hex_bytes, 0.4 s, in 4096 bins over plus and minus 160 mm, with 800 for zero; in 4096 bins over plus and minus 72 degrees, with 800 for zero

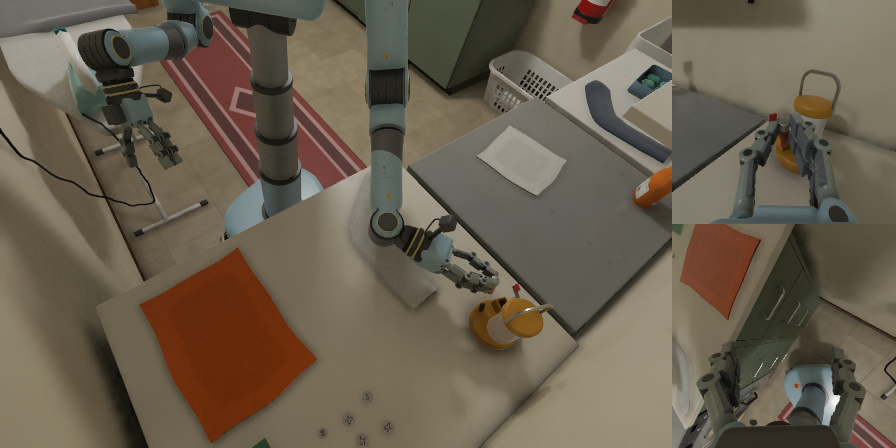R -352 621 516, 22 84 -50, -87 40 28, 104. L 353 624 275, 89 4 -46, -46 -5 -89, 13. Camera 1602, 7 85 53, 100 -8 0

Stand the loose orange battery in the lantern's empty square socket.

8008008008008008000007AC80B9477D78247FEFFD
